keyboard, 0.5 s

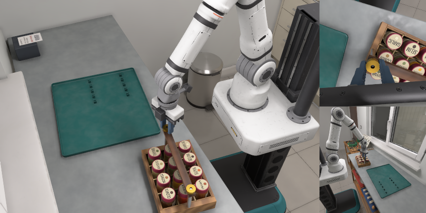R 30 914 792, 0 100 0, 69 0 -72, 27. Base. Camera 1071, 0 71 70, 100 0 0

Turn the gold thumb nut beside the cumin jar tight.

> w1 z15
